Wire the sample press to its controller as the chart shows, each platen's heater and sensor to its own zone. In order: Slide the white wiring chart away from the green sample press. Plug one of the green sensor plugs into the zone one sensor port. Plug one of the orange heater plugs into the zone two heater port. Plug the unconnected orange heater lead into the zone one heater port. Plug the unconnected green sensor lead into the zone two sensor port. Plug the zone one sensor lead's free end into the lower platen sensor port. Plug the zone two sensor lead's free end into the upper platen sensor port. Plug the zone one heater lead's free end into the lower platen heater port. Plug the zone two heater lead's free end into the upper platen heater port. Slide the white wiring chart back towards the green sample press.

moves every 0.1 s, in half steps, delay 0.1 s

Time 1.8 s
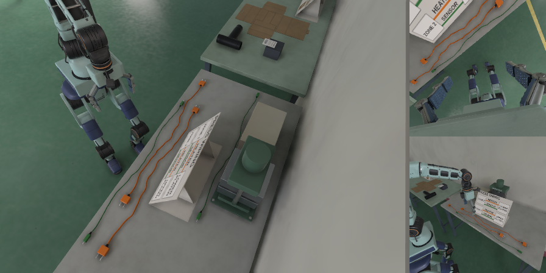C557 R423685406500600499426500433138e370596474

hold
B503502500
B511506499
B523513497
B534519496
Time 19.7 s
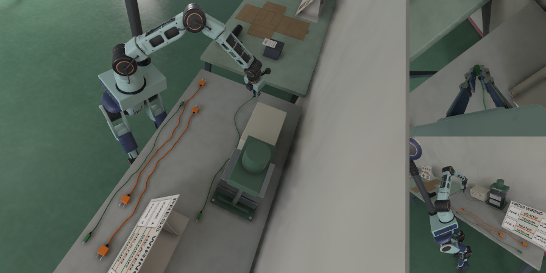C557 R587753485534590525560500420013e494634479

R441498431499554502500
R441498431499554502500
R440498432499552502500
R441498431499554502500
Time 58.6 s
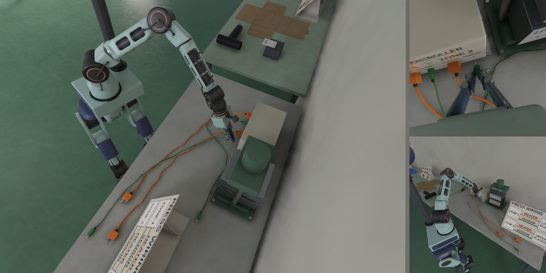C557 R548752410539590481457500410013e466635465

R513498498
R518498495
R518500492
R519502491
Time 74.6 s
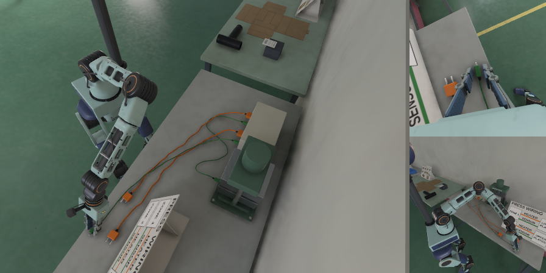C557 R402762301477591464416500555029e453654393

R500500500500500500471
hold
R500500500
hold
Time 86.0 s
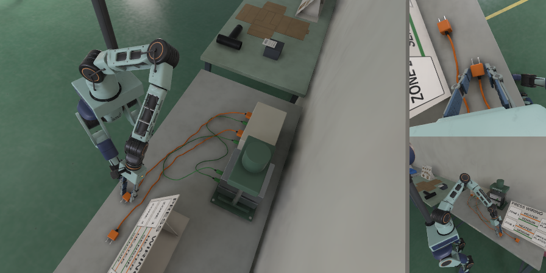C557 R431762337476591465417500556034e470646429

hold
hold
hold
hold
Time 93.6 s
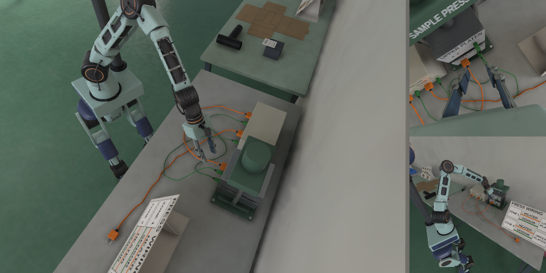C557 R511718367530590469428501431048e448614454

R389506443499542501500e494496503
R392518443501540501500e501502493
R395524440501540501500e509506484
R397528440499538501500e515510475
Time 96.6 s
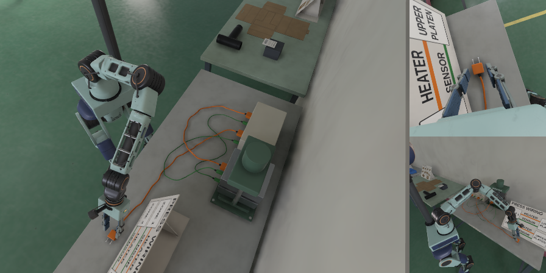C557 R424757298481591462411500546048e459655399

R498528496
R500514497
R500504500
hold
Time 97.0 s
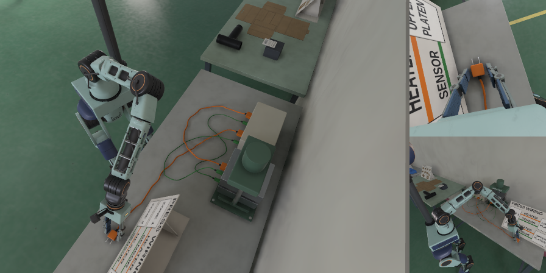C557 R424762297481590462411500545048e458656398

R500500500500500500460
R500500500500500500460
R500500500500500500460
R500500500500500500465
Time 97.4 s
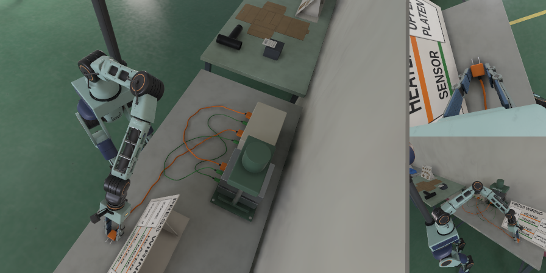C557 R424762297481591462411500545034e458656398

hold
hold
hold
hold
R500484500500496500500
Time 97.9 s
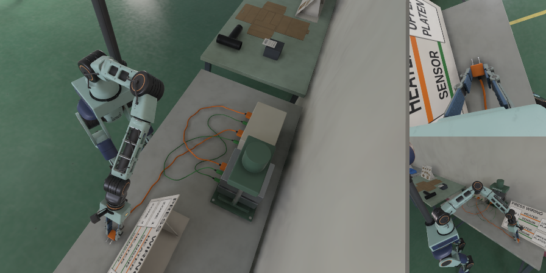C557 R424762297481591462411500545033e458657398

R504468504500490500500
R519450521500480500500e494446527
R535444541500470500500e494428544
R556442563500464500500e494416562
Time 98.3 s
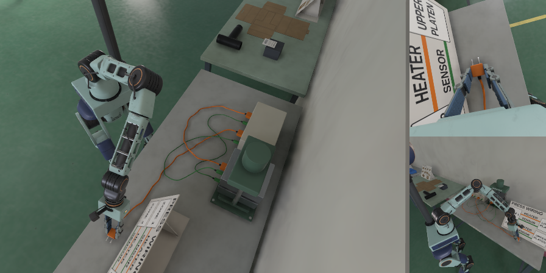C557 R426754300485590460406500535033e457645403

R571448580501460501500
R580452588501460501500
R580456588503460500500
R581456586503460500500
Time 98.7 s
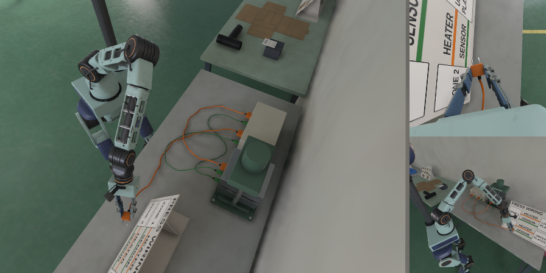C557 R442742317497590457400500507033e453626420

R581454586503458500500e472440575
R580452588501458501500
R580454588501460501500
R579454585501460501500
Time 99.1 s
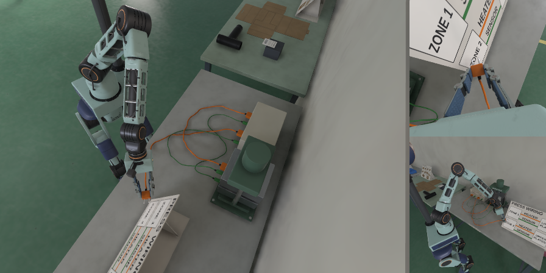C557 R459732336510590458403500475033e445614436

R584456586503458500500
R585460585503460500500
R586464583501458499500e468476544
R593470582501456499500
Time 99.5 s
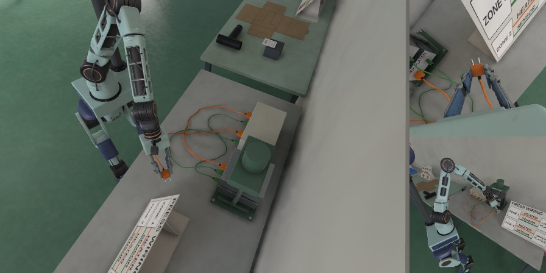C557 R477723354522591464415499447033e437607447

R599478579500456500500
R604492570500458500500
R608506563501458499500
R611518546501460499500
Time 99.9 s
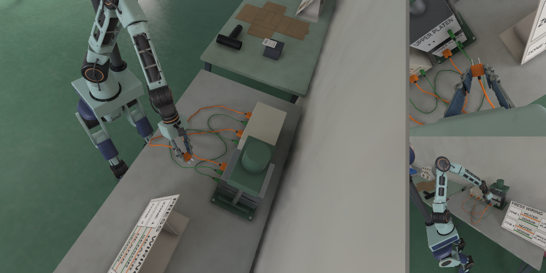C557 R499720371532591472436499423033e438607450

R609526530501466499500e553534481
R598526512501474499500e556540481
R583520498500484497500
R560510488500492497500
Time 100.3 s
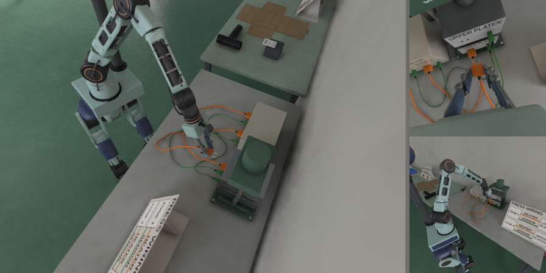C557 R521725376537591481456499410033e449615446

R539506484
R519502488
hold
hold
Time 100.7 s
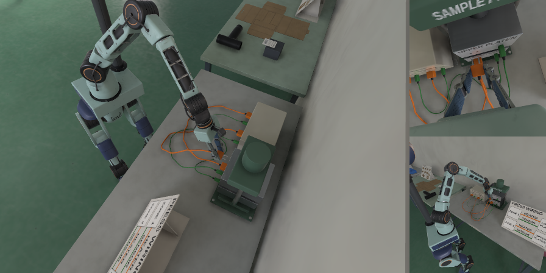C557 R529726374538591482458500409033e452618444

hold
hold
hold
hold
R507500496
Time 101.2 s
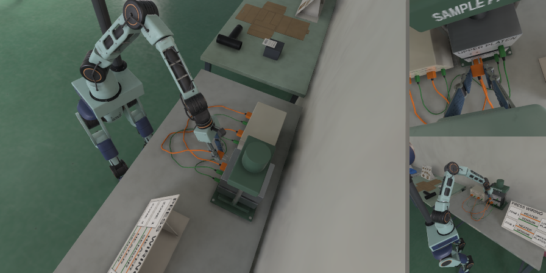C557 R528726374538591482458500409033e452618444

R512500492499500499500
R517500491
R517500491
R519500491
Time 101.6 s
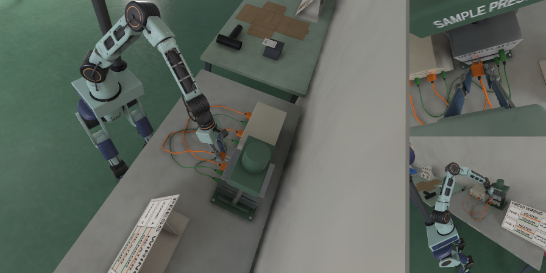C557 R532726372539590481458499409033e454620443

R519500491
R519500488
R522500488
R522500488
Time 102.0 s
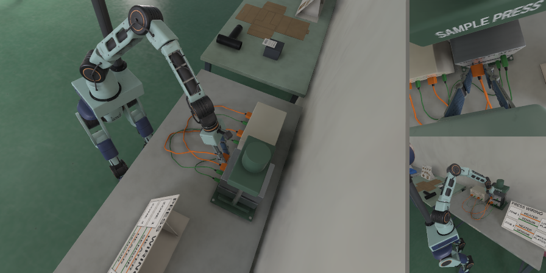C557 R535726371538591482458500409033e457623442

R525500488
R522500488
hold
R508500494
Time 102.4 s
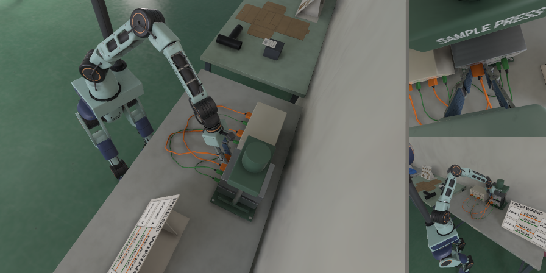C557 R536726370537591482458500409033e458624442

R501500499
R497500500
R497498500
R497498500
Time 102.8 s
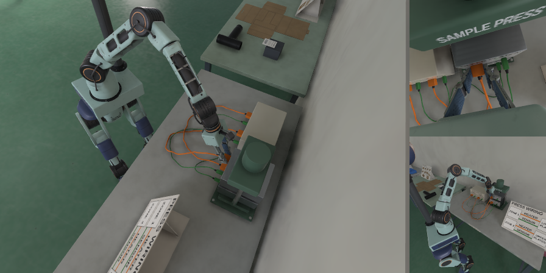C557 R536726370539590481457500409033e457623442

hold
hold
R497498500499500499515
hold
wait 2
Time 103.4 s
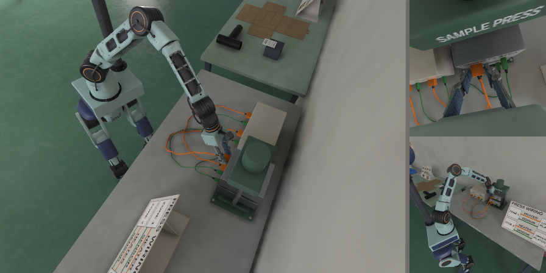C557 R536726370539590481457499410048e457622442

hold
hold
R494488503
R486474503500502500500e489486515
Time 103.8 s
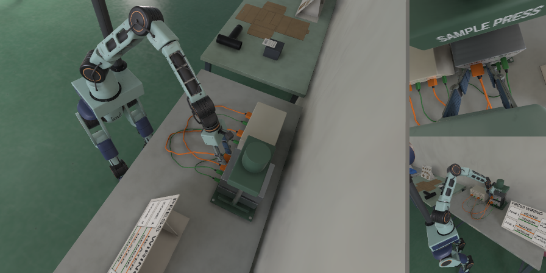C557 R535725370539590481457499410048e456622442

R472460501499508501500
R456458497494518503500
R437472485489532503500
R426488474483544506500
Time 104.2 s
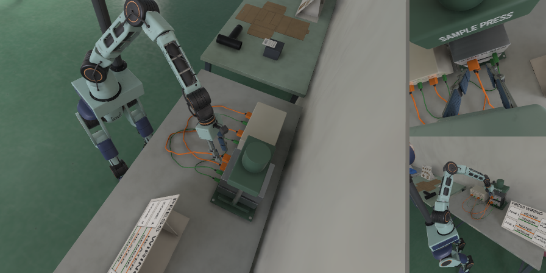C557 R526717369535589472446495416048e452617450

R421498467482550508500
R420500466482552511500e534542584
R419502463483554512500
R426504462484554515500
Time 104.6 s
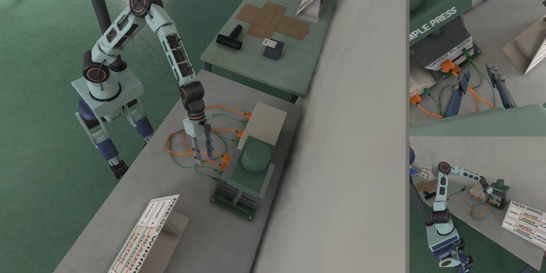C557 R509717362515586452419483443048e457623466

R431510457484554515500
R433514454485552516500
R439520451486552517500
R441524445488552519497
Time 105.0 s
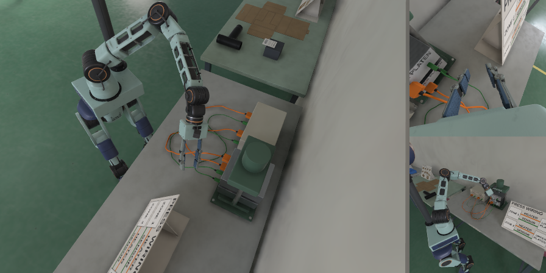C557 R494719353485581443407469481048e470643470

R450528442489552517500e558610447
R451530441492552517500
R455536439494550519500
R460536441495546517500
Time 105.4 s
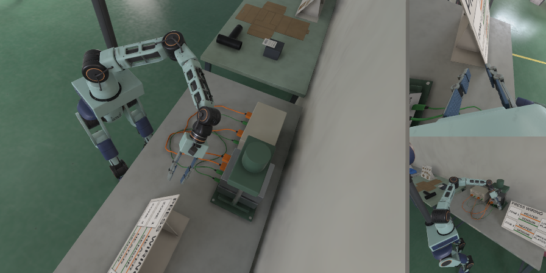C557 R484726340453573451412456519045e480664454

R470530456498536514500
R479520470499524510500
R491510486500512503500
hold
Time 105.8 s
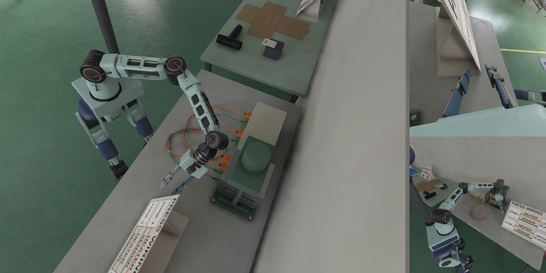C557 R479731333438568461422450536045e481674438

hold
hold
hold
R497498489496496502497
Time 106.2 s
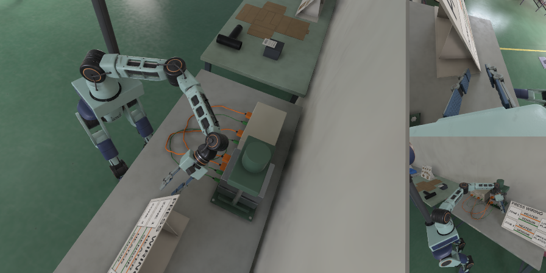C557 R479731333439569461421450536045e481674438

R492494476490494505500
R487492461485490508491
R484488447481486509484
R482486440476486511500e503540511
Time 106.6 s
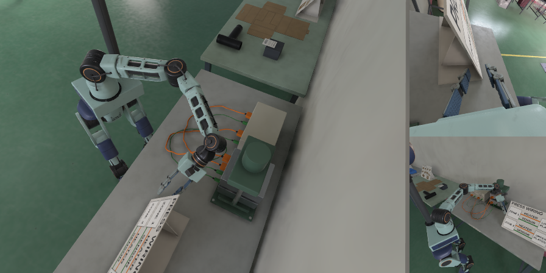C557 R476729325439561450421450536045e481677439

R482488443476486511481
R487492455482488508500
R492492471487492505500
R497494486
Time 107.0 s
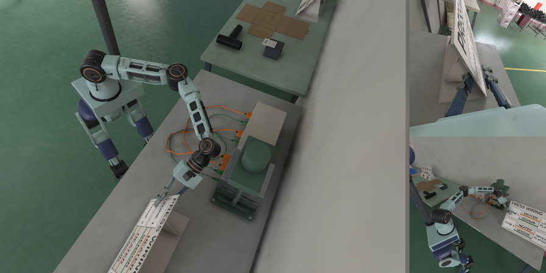C557 R473727316440550438421450536026e482684440

hold
hold
R500500500500498500474
hold
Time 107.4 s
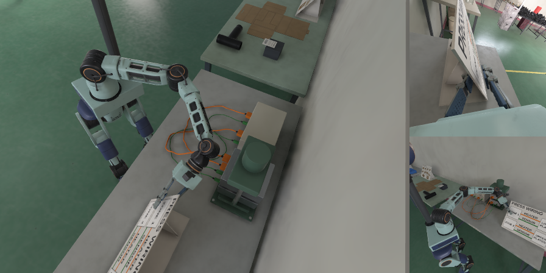C557 R473727315440550437421450536024e482684440

hold
hold
hold
hold
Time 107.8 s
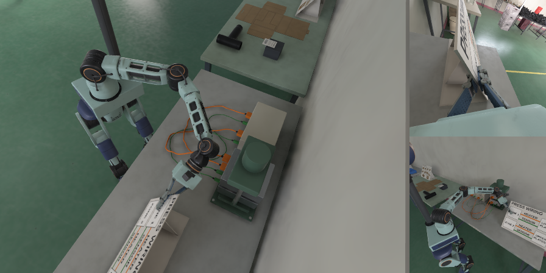C557 R473727315440550437421450535003e482684440

hold
hold
R503500508
R508502518
R514502535
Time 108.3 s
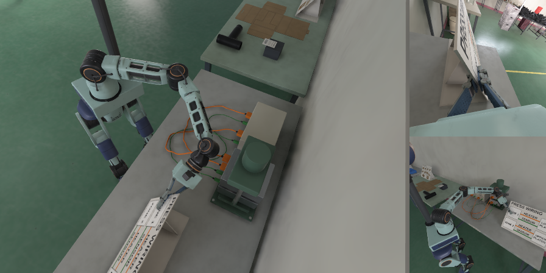C557 R474727317441550437421450535002e482684442

R519502550
R526502566
R531502575
R533502582e499508565
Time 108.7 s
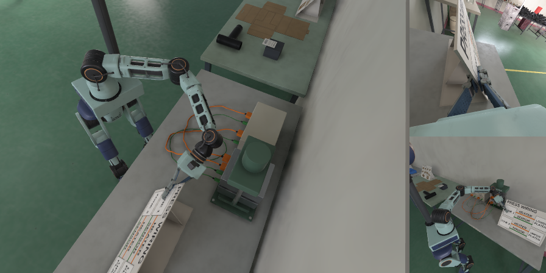C557 R479727330441549436421450535002e482683453

R533502582e498508561
R533502580
R531502578
R531502581
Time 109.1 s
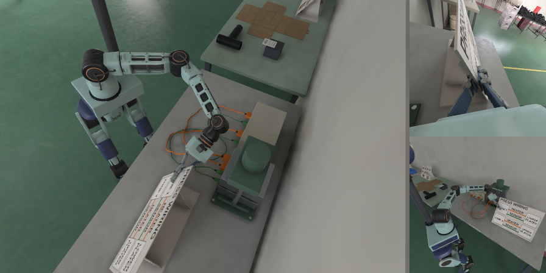C557 R486727347441549436421450535002e481684466

R533502582
R534502581500500500500
R533502580e489508547
R531502578
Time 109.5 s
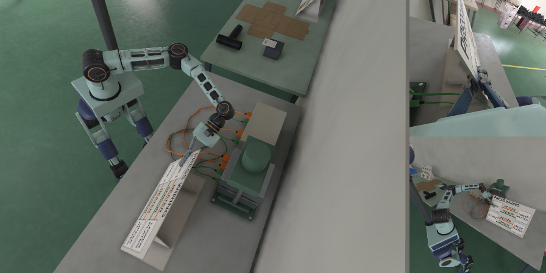C557 R493727364441549436421450535002e479684477

R533502580
R533502580500498500500
R533502580
R531504581
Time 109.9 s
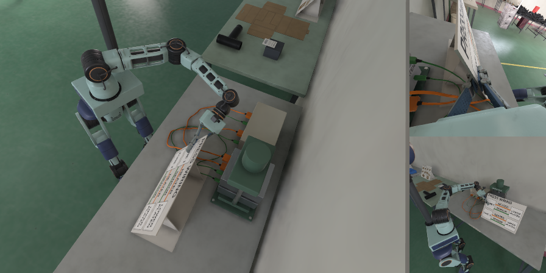C557 R500727382441549436420450534002e476684485

R533504580e491506524
R534504581e491508524
R533504580
R529504571
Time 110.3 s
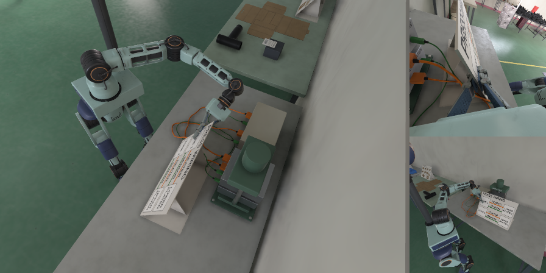C557 R507727399441549436421450535002e474685491

R525504559
R517504540
R512504525
R508504512
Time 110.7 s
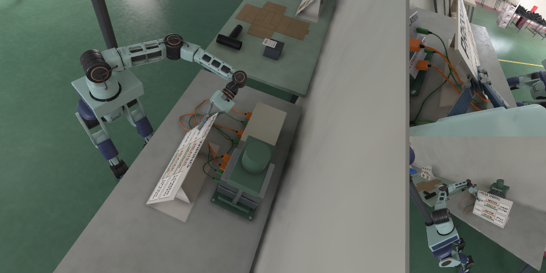C557 R510727408441549436421450535002e473684492

hold
R503504503
hold
R500500500500500500500
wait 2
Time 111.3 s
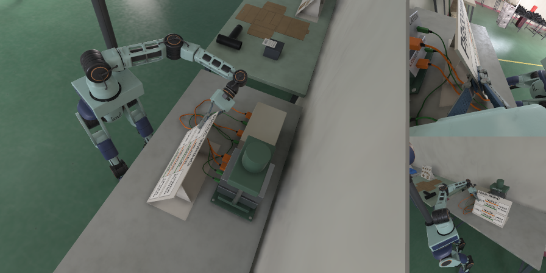C557 R511727408441549436421450535002e473684492

hold
R501500499500500500524
hold
R500500500
hold
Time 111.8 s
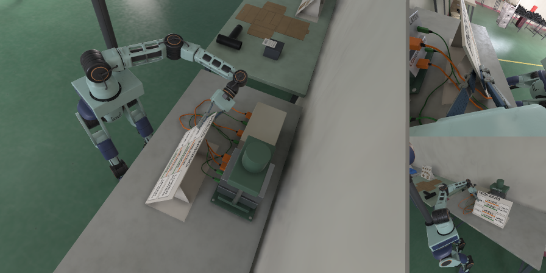C557 R511727408441549436421450535027e473684492

hold
hold
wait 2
R506502514507502498500
R513502534513506495500
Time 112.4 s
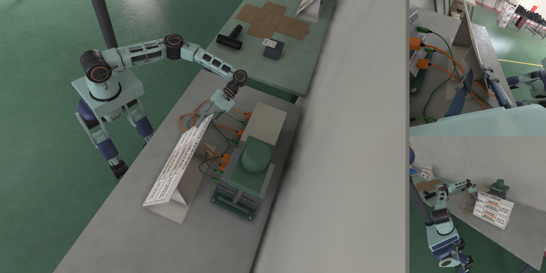C557 R511727409441549436421450535030e474684491

R518502557521512492500
R520498576527516489511
R514486573524516489500
R502474559515510492540
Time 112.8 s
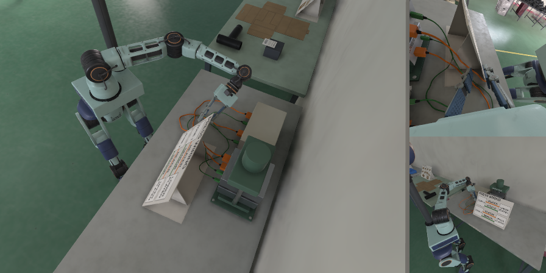C557 R514727422439562450421450534033e475676488

R480446542499500501540
R461422530485492508540e461482568
R453410524476488511540e449490581
R454414520475486509540
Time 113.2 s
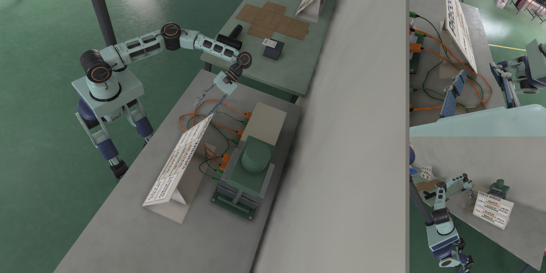C557 R509714430440559447421450534084e468671500

R465434514481490509540
R478458509488494508533
R490480502
hold
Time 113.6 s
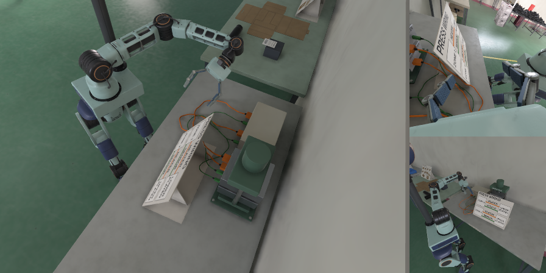C557 R503702433441550436421450534138e462669508

hold
hold
hold
hold
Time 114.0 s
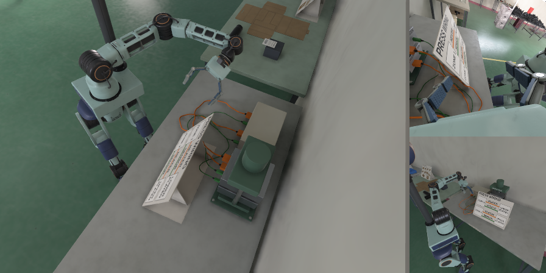C557 R503701433441549436421450535138e462669508

hold
hold
hold
hold
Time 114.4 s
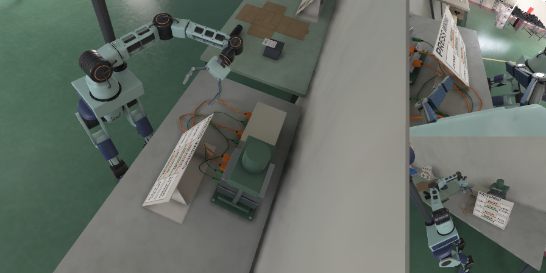C557 R503701433441549436421450535138e462669508

hold
hold
hold
hold
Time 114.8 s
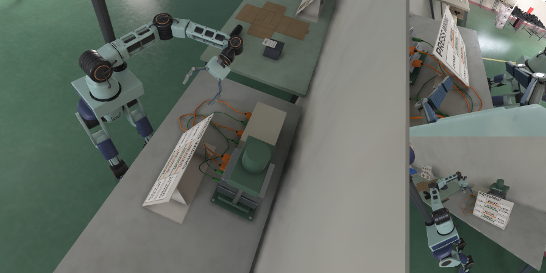C557 R503701433441549436421450535138e462669508

done
